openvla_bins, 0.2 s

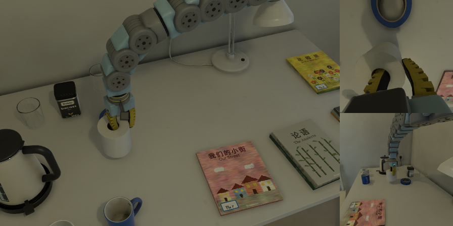R -152 44 1114, 0 70 72, 85 -38 37, 28. Base. Camera 942, 0 -70 -71

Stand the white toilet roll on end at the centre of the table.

128 128 128 128 128 128 65 104 137 128
